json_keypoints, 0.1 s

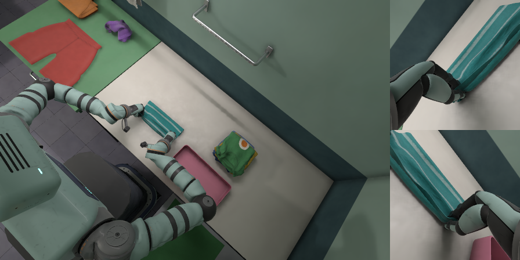R 460 -71 14, 10 1 -99, 99 13 10, 0, tips 13 29 105, 18 39 105, 4 37 103. L 459 130 15, 10 -2 -99, -99 11 -11, 0, tips 14 -30 105, 18 -42 105, 4 -39 104. Base. Camera 266 -272 1037, 29 13 -95, 65 -75 10
{"right": {"points": [447.8, -72.3, 133.2, 449.9, -72.5, 12.8, 469.6, -69.8, 14.8], "thumb": [13.4, 28.8, 104.8], "index": [18.2, 39.4, 104.6], "middle": [3.7, 37.4, 102.8]}, "left": {"points": [446.6, 131.8, 134.4, 449.3, 130.7, 14.1, 469.1, 128.6, 16.2], "thumb": [14.0, -30.1, 105.0], "index": [18.2, -41.8, 105.4], "middle": [3.9, -38.7, 104.0]}, "base": [0.0, 0.0, 0.000]}

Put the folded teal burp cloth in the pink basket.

{"right": {"points": [448.1, -72.5, 132.4, 450.1, -72.9, 12.0, 470.0, -70.2, 14.0], "thumb": [18.5, 67.0, 83.8], "index": [13.5, 15.9, 89.5], "middle": [4.6, 30.0, 97.6]}, "left": {"points": [446.8, 132.0, 133.0, 449.4, 131.1, 12.6, 469.2, 128.9, 14.7], "thumb": [18.6, -67.4, 82.4], "index": [14.0, -15.5, 89.3], "middle": [4.4, -28.8, 97.5]}}
